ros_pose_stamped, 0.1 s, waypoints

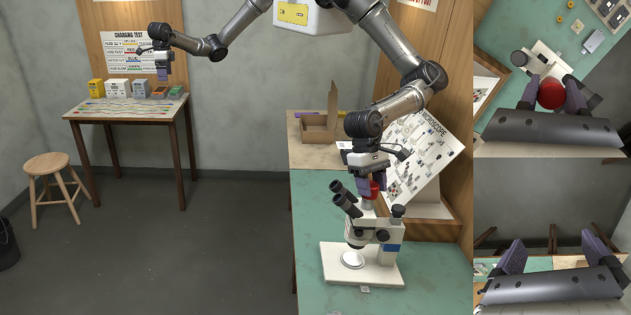R 541 -253 1204, 1 1 -100, -39 -92 -1, 94. L 220 637 1070, -1 39 -92, 100 -1 -1, 42. Base. Camera 836 1172 1587, -34 -80 -49, -91 41 -3
right_pose: {position: {x: 0.5414, y: -0.2530, z: 1.2044}, orientation: {x: -0.980, y: 0.197, z: -0.006, w: 0.004}}
right_gripper: {position: 0.0940}
left_pose: {position: {x: 0.2203, y: 0.6372, z: 1.0703}, orientation: {x: -0.696, y: -0.691, z: -0.135, w: 0.143}}
left_gripper: {position: 0.0424}
base: {forward: 0.0000, left: 0.0000, turn_left: 0.000}

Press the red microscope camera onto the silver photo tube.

right_pose: {position: {x: 0.5418, y: -0.2532, z: 1.2035}, orientation: {x: -0.980, y: 0.197, z: -0.006, w: 0.004}}
left_pose: {position: {x: 0.2197, y: 0.6369, z: 1.0693}, orientation: {x: -0.694, y: -0.693, z: -0.135, w: 0.141}}
left_gripper: {position: 0.0574}
base: {forward: 0.0001, left: 0.0002, turn_left: 0.001}
